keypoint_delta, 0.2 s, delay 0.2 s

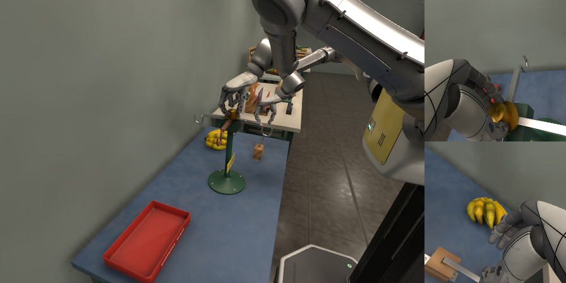R 282 426 1015, 0 100 0, -93 0 37, 36, tips 14 25 134, 26 77 135, 7 77 135, -10 43 71. L 82 278 749, 0 100 0, 95 0 31, 25, tips 15 -29 134, 26 -70 135, 7 -70 135, -11 -47 60. Base. Camera 616, 1 48 88, 100 -3 0

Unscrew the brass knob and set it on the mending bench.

R499500499496500503504500499t500500500i500500500m500500500r500500500 L500499500481500503518500495t501477493i498511496m500507497r500500500 B500500500
